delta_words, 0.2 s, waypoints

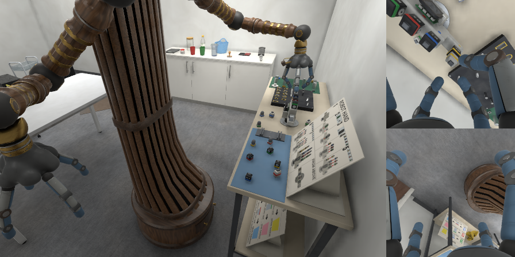R -417 467 360, 0 100 0, 43 0 90, 195, tips 0 -110 179, 109 0 179, 0 109 179, -109 0 179. L 598 476 1124, 9 98 -15, -90 14 42, 49, tips 0 34 179, 140 0 161, -1 -35 179, -35 0 179. Base. Camera 1448, -2 56 83, 100 3 0

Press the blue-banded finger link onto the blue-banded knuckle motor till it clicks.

R right 0 tipaway 0t500500500i500500500m500500500r500500500 L up 5 tipaway 0 close 5t500497500i466500518m501504500r504500500 B500500500
